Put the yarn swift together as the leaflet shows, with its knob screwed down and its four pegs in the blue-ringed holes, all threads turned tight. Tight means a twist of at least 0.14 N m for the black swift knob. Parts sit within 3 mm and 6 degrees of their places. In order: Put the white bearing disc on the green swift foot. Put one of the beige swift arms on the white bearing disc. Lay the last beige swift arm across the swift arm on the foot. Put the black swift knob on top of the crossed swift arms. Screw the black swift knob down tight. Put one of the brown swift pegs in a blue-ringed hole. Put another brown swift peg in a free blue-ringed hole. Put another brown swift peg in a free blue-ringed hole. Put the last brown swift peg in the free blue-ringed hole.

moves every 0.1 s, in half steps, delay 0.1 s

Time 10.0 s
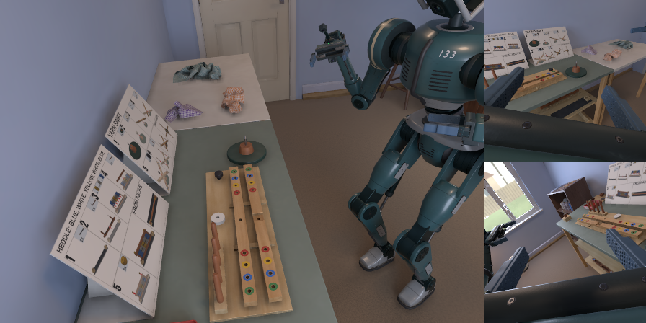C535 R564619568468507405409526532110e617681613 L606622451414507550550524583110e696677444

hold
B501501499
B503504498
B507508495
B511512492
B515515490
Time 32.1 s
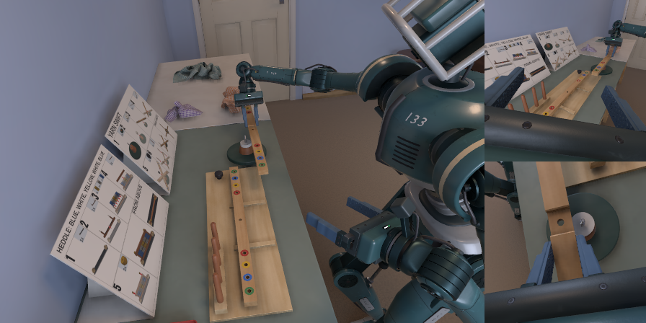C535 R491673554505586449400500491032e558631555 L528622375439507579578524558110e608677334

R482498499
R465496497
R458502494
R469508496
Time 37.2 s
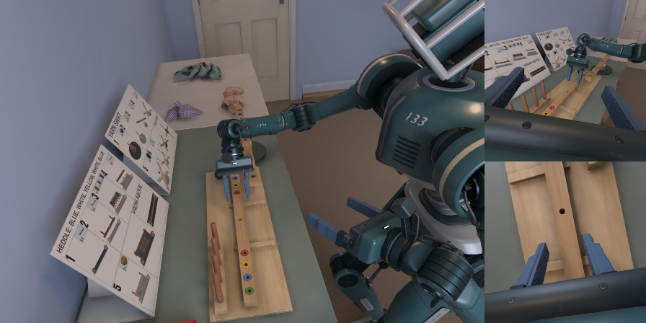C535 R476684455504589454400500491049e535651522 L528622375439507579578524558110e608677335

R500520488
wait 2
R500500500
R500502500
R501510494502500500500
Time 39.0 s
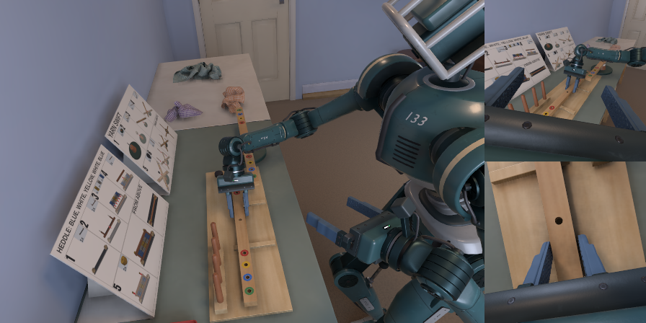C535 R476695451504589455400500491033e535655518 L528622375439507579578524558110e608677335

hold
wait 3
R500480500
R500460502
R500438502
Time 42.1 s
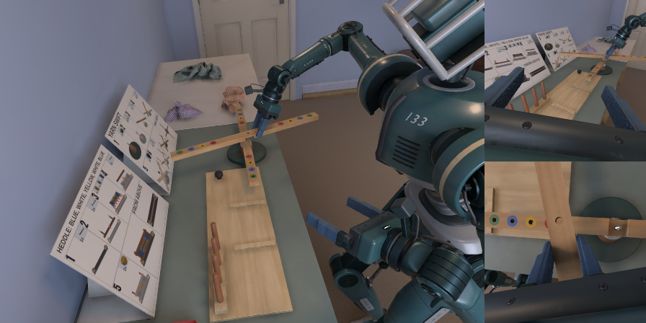C535 R493664526458589485467500594032e582596564 L528622375439507579578524558110e608677335

R493530560500532500500
R494534544500526500500
R497532525500518500500
R498522511
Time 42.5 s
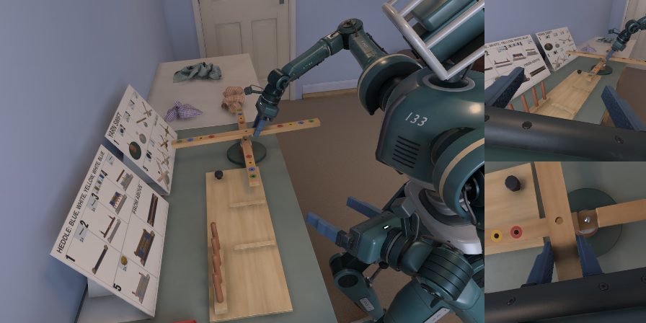C535 R492671537456589495488500599032e583594564 L528622375439507579578524558110e608677335

hold
hold
hold
R500498500500500502500
R500498502
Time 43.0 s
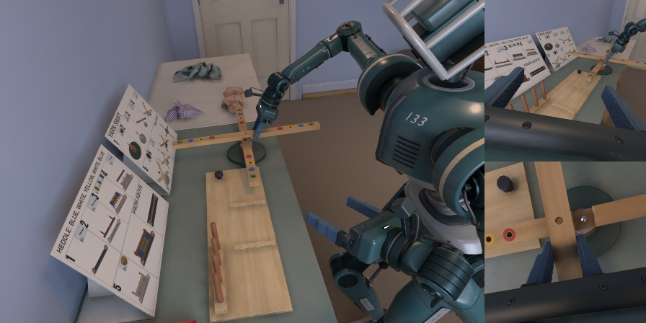C535 R492673538456589495490500600032e582596564 L528622375439507579578524558110e608677335

R497500519502502500500
R493506536
R491516540500500498500
R494522534502500498500
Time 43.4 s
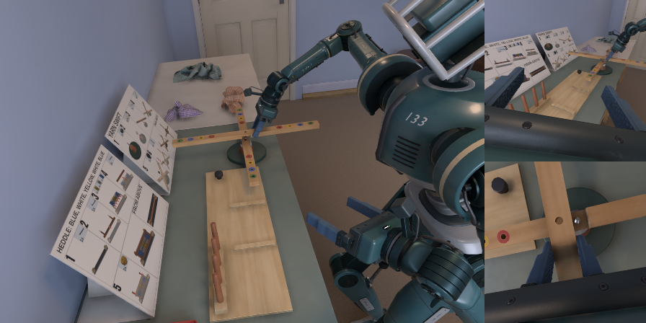C535 R491673541456590497491499600032e582596564 L528622375439507579578524558110e608677335

R497522519
R499518506
R500516502
R500514500
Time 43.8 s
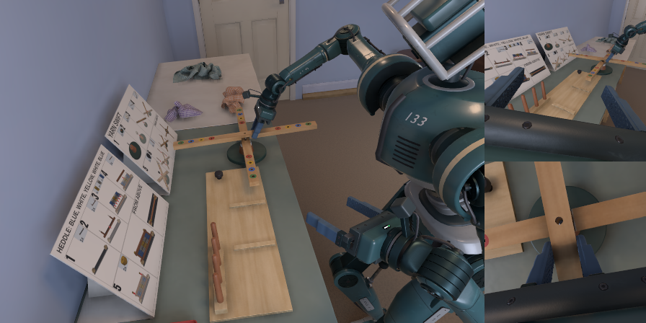C535 R491678546457590497491499600032e581600564 L528622375439507579578524558110e608677335

R500508500
hold
hold
R500506500
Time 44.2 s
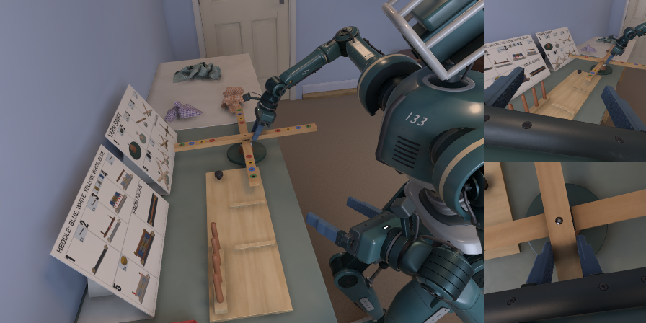C535 R491680546457590497491499600032e581601564 L528622375439507579578524558110e608677335

R500516500
R500518500
R502514500
hold
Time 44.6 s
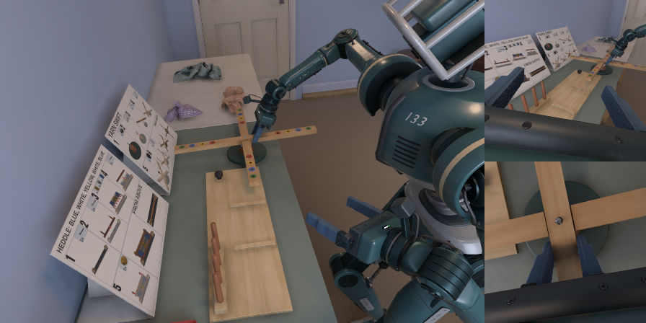C535 R491683546457590497491499600032e581603565 L528622375439507579578524558110e608677335

hold
hold
R500502500500500498516
hold
hold
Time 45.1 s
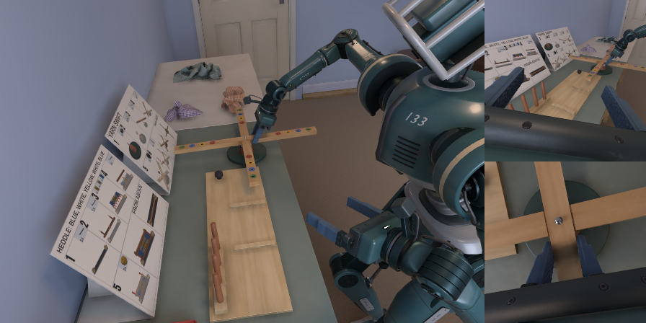C535 R491683546457590497491499600032e581603565 L528622375439507579578524558110e608677335

hold
hold
hold
hold
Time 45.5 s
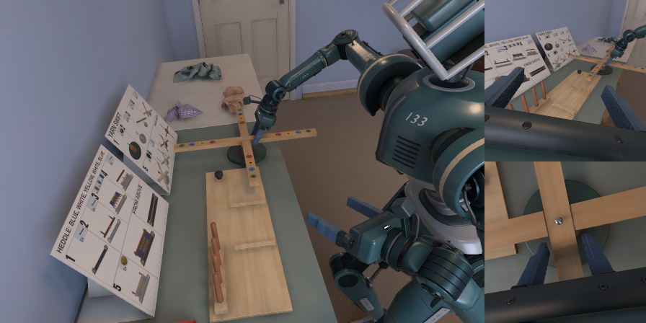C535 R491684546457590497491499600048e581604565 L528622375439507579578524558110e608677335

R500496500
R504480499
R503462495
R487448476500500502500
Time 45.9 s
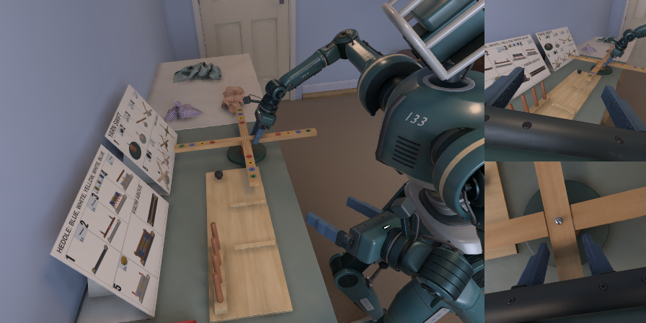C535 R491682546457590497491499600048e581602565 L528622375439507579578524558110e608677335

R469448455499500504500
R457462443499500504500
R452476440499502504500
R447488437499504504500
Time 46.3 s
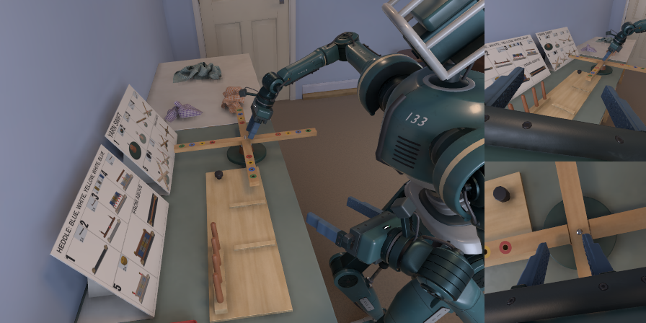C535 R486672538455589497491499600048e580610565 L528622375439507579578524558110e608677335

R437500425501504506500
R430514414501502506500
R430530410499502506500e417572439
R433542417e427554439
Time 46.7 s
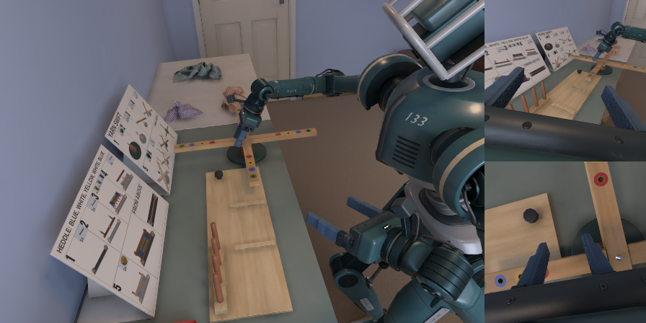C535 R473672523452588497494499600048e566639556 L528622375439507579578524558110e608677335

R439554428499502506500
R450560442499502506500
R467556466
R481542485
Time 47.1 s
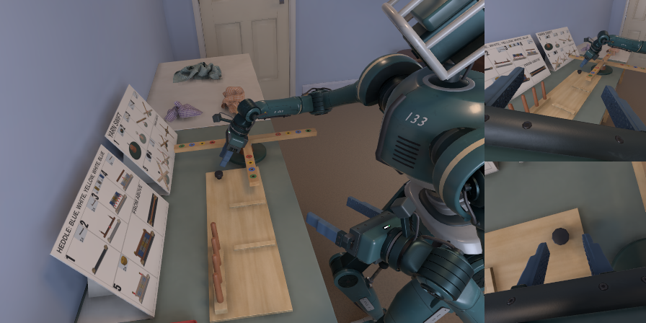C535 R462681509450586498495500600048e553650543 L528622375439507579578524558110e608677335

R493524497500502502500
hold
R500500500
hold
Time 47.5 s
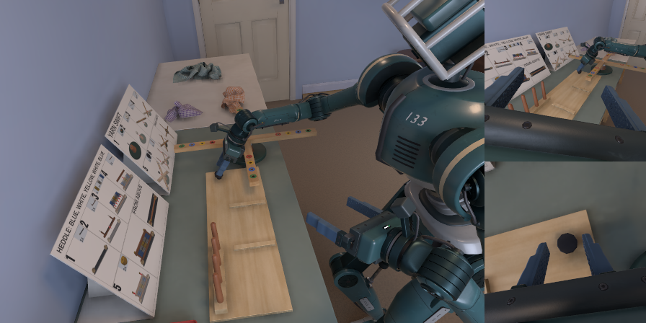C535 R458688506449586498496500600048e552652541 L528622375439507579578524558110e608677335

R498502500
R494512501
R492520502
R494524501
R498522500
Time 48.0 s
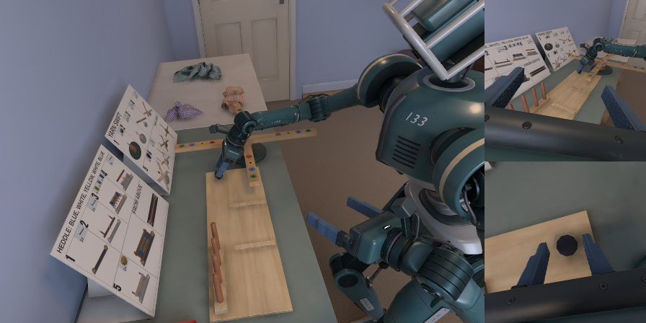C535 R457690506448586498496500600048e552653540 L528622375439507579578524558110e608677335

R500520500
R500514500
R500508500
hold
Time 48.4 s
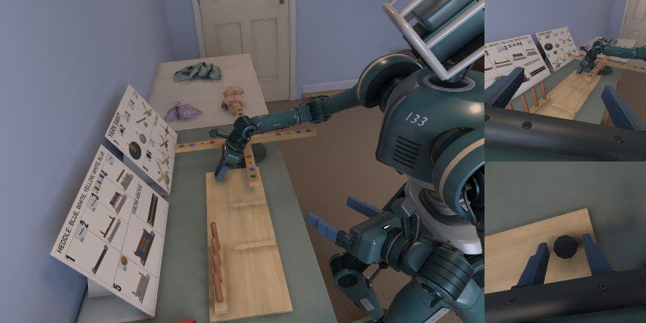C535 R457694506449586498496500600048e552654539 L528622375439507579578524558110e608677335

hold
R500500500500500500460
R500500500500500500460
R500500500500500500460
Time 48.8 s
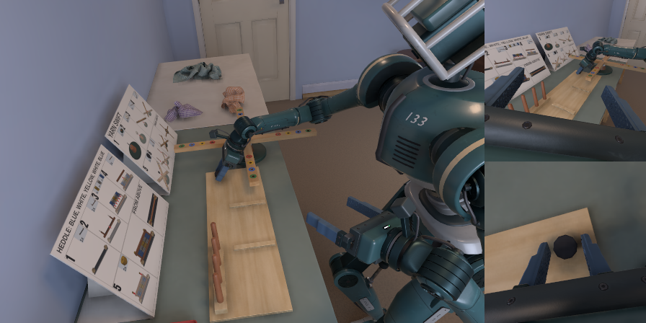C535 R457695506448586498496500600040e552654539 L528622375439507579578524558110e608677335

R500500500500500500465
hold
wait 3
R500480500
R500458502
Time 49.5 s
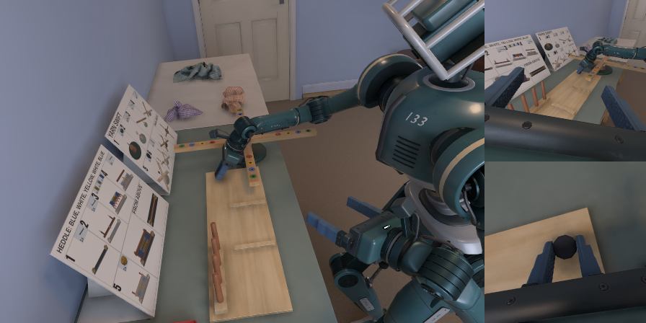C535 R457695506449586498496500600030e552654539 L528622375439507579578524558110e608677335

R505436507500504500500
R513428514500510500500
R531428537500516500500
R554436559500520498500
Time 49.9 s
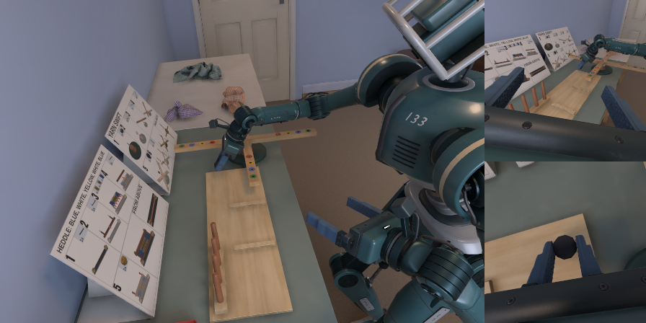C535 R458683507448586500499500600030e552650542 L528622375439507579578524558110e608677335

R572452576500520498500
R577464581500520498500
R579470585500520500500
R577470583500520500500
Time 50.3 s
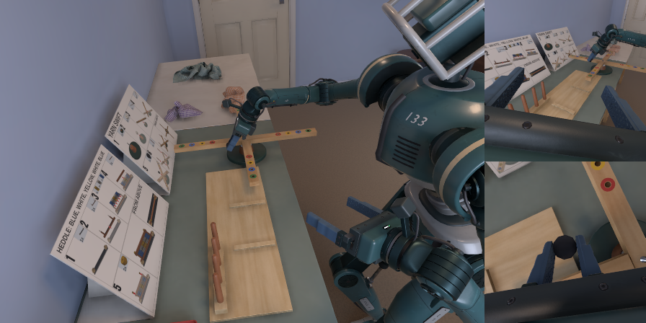C535 R471672522449586507514500599030e563641553 L528622375439507579578524558110e608677335

R566478569500518498500
R551488553500514498500
R542496541500510498500e536340518
R532510530500508498500
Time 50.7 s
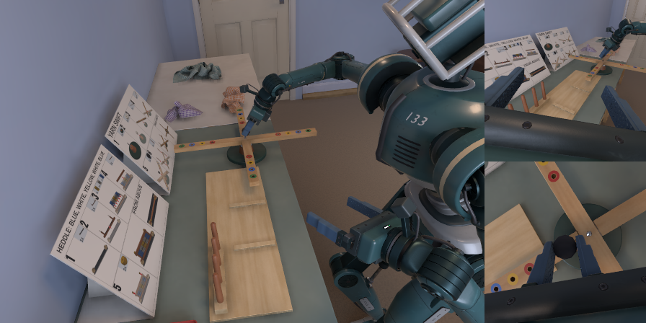C535 R485667536450586514526500597030e578619564 L528622375439507579578524558110e608677335

R520524521498506498500
R509524513498504500500
R503510506
hold
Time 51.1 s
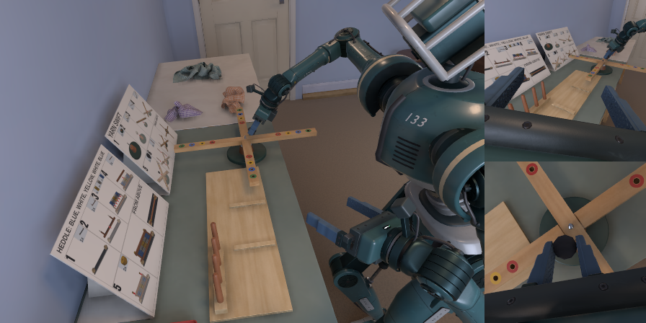C535 R489670540451586515530500595030e581602564 L528622375439507579578524558110e608677334

hold
R482498512
R464498523
R462506524
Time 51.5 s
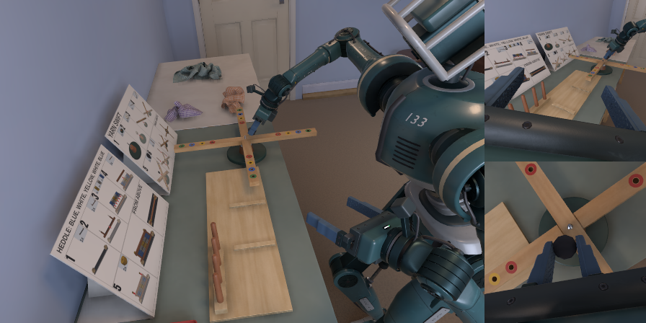C535 R489670541451586516530500595030e581603565 L528622375439507579578524558110e607677334

R469514520
R482518512
R494520503
R500518500
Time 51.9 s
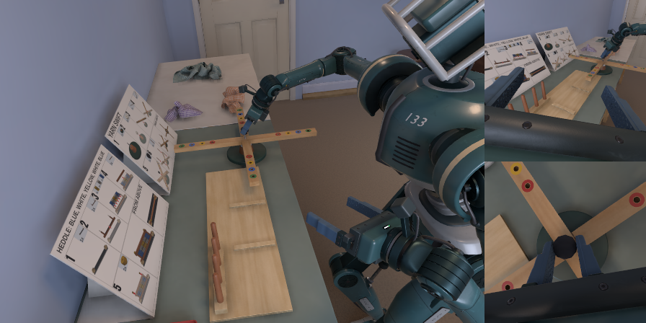C535 R482673546451586515530501595030e579619564 L528622375439507579578524558110e608677334

R500514500
R500508500
R500504500
hold
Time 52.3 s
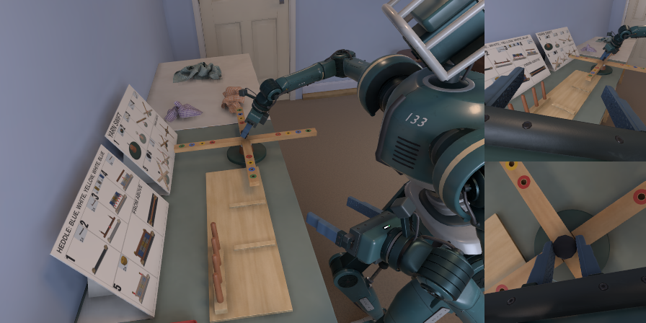C535 R482676546451586515530500595030e579621564 L528622375439507579578524558110e608677334

hold
R500500500500500500516
hold
hold
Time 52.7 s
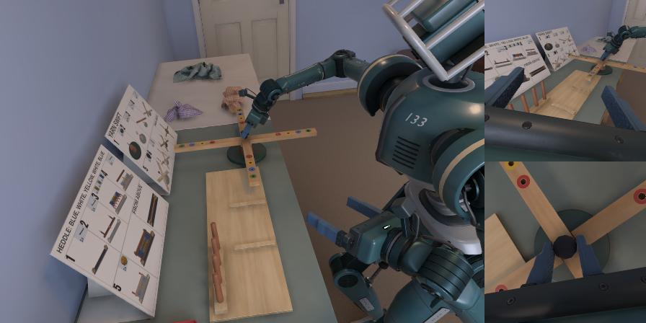C535 R482676546451586516530500595036e579621564 L528622375439507579578524558110e608677334

hold
hold
hold
R500500500498500492500
R500502500497500482500
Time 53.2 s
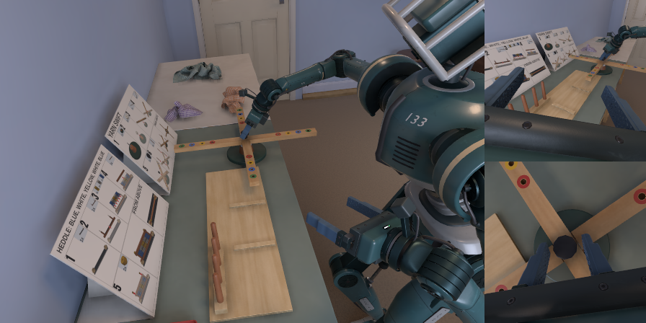C535 R482676546451586516530500595046e579621564 L528622375439507579578524558110e608677334

R500502500493500475500
R500504500492500467500
R500502500489500463500
R500502498489500463500
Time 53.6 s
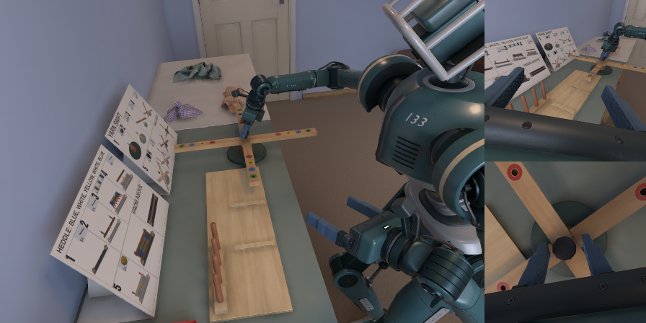C535 R482676546470595510531500595046e573631561 L528622375439507579578524558110e607677334

R502502500491500463500
R502500500491500465500
R500500498493500473500
R500500498494500481500
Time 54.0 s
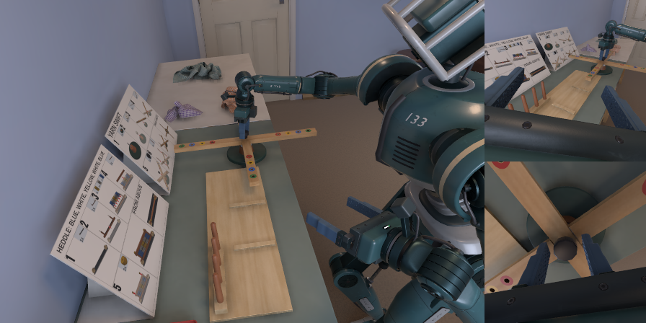C535 R483677545492600503530499595046e560637554 L528622375439507579578524558110e608677334

R502500500
hold
hold
hold
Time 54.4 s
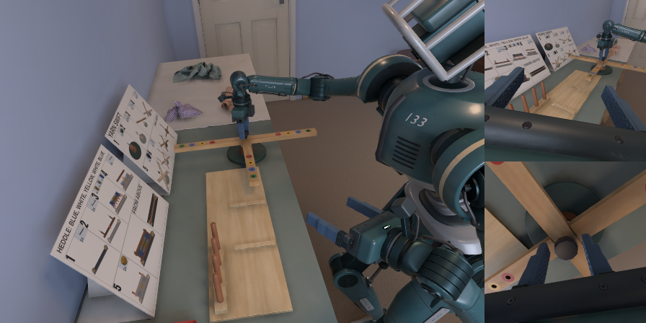C535 R483677545501600500530500595046e556638552 L528622375439507579578524558110e608677334

R502502500500500500494
R504504499500494500500
R504504499500462500500
R502502500500426500500
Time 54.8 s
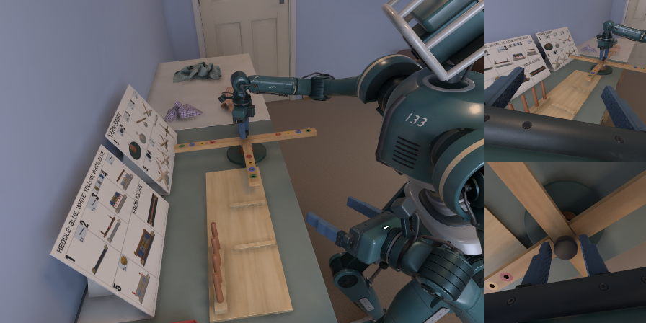C535 R483677545501600500526499596040e556638552 L528622375439507579578524558110e608677334

R500500500500406500500
R500500500500402498500
R500500500500402498500
R498500500500402500500
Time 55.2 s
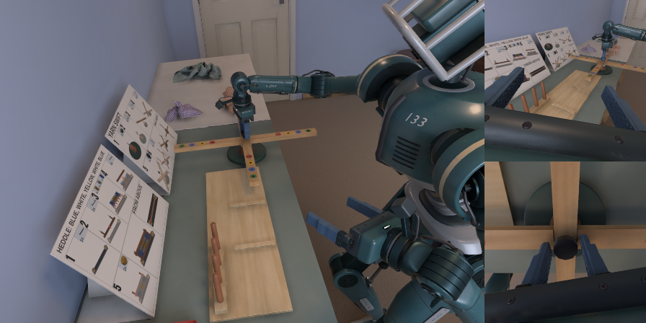C535 R484677545501600501461500592040e557636553 L528622375439507579578524558110e608677334

R500500500498402500500
R500500500498402500500
R500500500500404500500
R500500500500408500500
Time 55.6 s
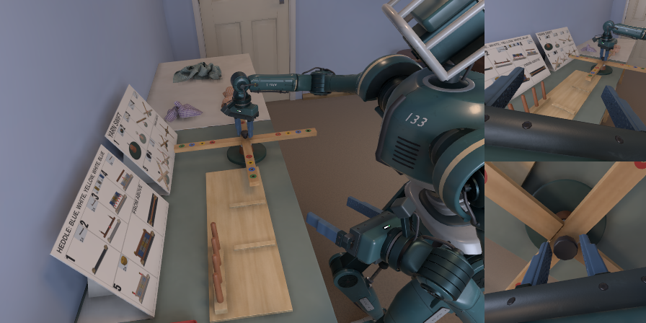C535 R484677545501600500411500545040e557633554 L528622375439507579578524558110e607677334

R500500500500440500500
hold
hold
R500500500500500498485
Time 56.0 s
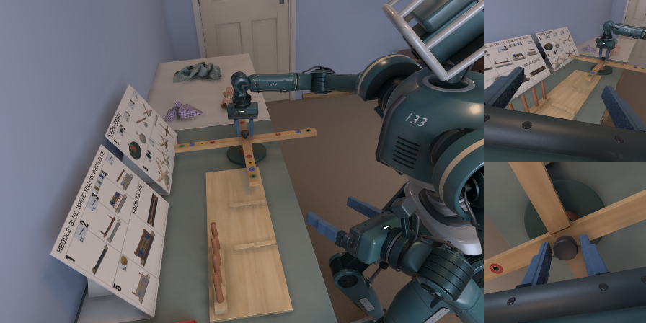C535 R484677545500600501401500512040e557632554 L528622375439507579578524558110e607677334

hold
R500500500500500500500
hold
R500500500500508500500
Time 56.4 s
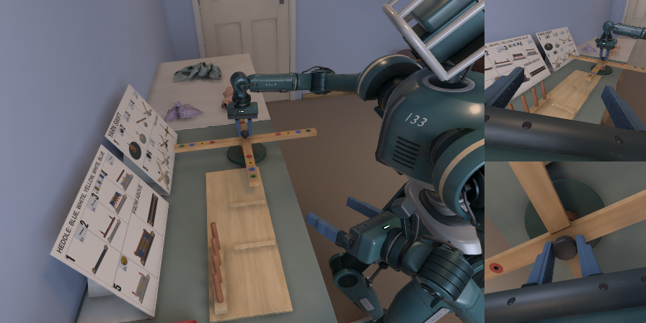C535 R483677545501600501401501512031e557632554 L528622375439507579578524558110e608677334

R500500500500542500493
R500500500500580502504e501512496
R500500500500600502500
R500500500500606500500
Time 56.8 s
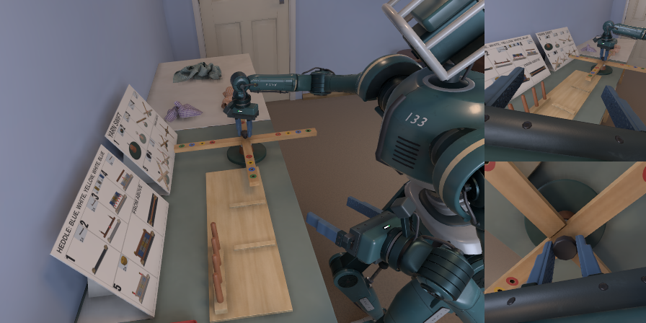C535 R483677545501600500412501548030e557633554 L528622375439507579578524558110e608677334

R500500500502606500500
R500500500502606502500
R500500500502606502500
R500500500502606502500
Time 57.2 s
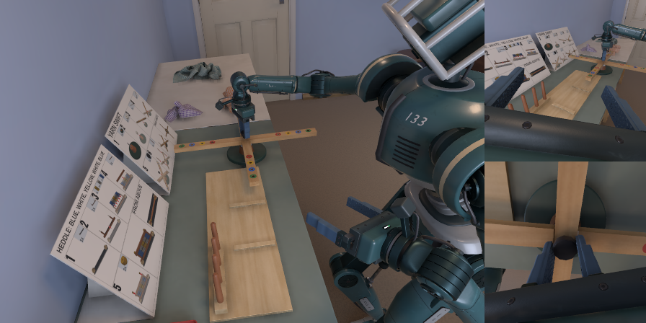C535 R484677545501600500470500595031e556635553 L528622375439507579578524558110e608677335

R500500500502606500500
R500500500502604500500
R500500500502604500500e498518490
R500500500502606502500e499510496
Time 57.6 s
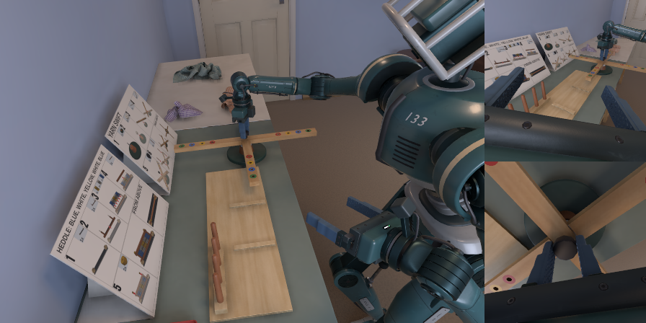C535 R484677545501600500543500590031e556637552 L528622375439507579578524558110e608677335

R500500500502606500500
R500500500502606500500
R500500500502606500500e500502498
R500500500502606500500e501490504
